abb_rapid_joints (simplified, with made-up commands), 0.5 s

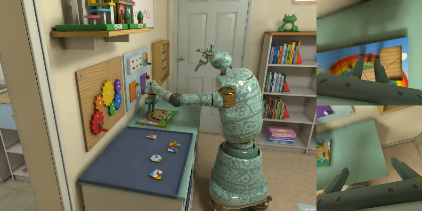R joints 100 96 -23 131 157 -131 88, 391 -397 297, 56 0 -83, 1 -100 0, 110. L joints 102 3 -74 52 109 -111 54, 690 27 32, 9 -6 -99, -49 -87 1, 26. Torso joints 130. Base. Camera 214 1615 686, 24 -91 -34, -97 -25 -1
T_ROB_R: MoveAbsJ [100.1,95.8,-23.0,130.7,156.5,-131.4,87.5], v10, fine, tool0;
T_ROB_R: g_MoveTo 110.0;
T_ROB_L: MoveAbsJ [102.4,3.1,-73.7,52.2,108.8,-111.2,53.5], v10, fine, tool0;
T_ROB_L: g_MoveTo 26.1;
Set_torso [129.6];
Set_base [0.0,0.0,0.0];

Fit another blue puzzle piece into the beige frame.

T_ROB_R: MoveAbsJ [99.9,95.5,-22.7,130.8,156.7,-131.7,87.9], v10, fine, tool0;
T_ROB_L: MoveAbsJ [104.1,5.2,-72.8,55.3,112.1,-114.6,54.2], v50, fine, tool0;
Set_base [0.0,0.1,0.0];
